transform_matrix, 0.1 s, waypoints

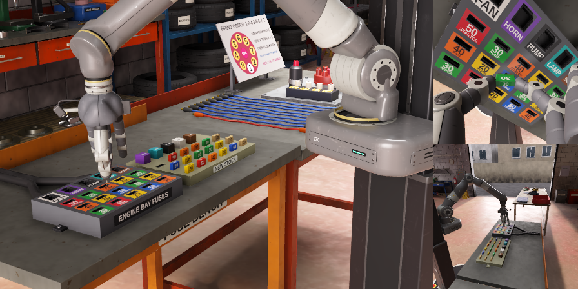R 535 -329 82, -3 -1 -100, -52 -86 3, 25, tips 0 -26 176, 30 103 173, 0 23 178, -30 100 175. Base. Camera 1146 989 563, -55 -79 -29, -82 58 -2
matrix: 0.855 -0.517 -0.034 0.535 -0.518 -0.855 -0.012 -0.329 -0.023 0.028 -0.999 0.082; gripper: 0.025; thumb: 0.000 -0.026 0.176; index: 0.030 0.103 0.173; middle: 0.000 0.023 0.178; ring: -0.030 0.100 0.175
base: 0.000 0.000 0.000

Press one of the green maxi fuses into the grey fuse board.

matrix: 0.775 -0.630 -0.042 0.559 -0.631 -0.776 -0.007 -0.299 -0.028 0.032 -0.999 0.082; gripper: 0.011; thumb: 0.000 -0.017 0.173; index: 0.030 0.108 0.170; middle: 0.000 0.008 0.173; ring: -0.030 0.099 0.175
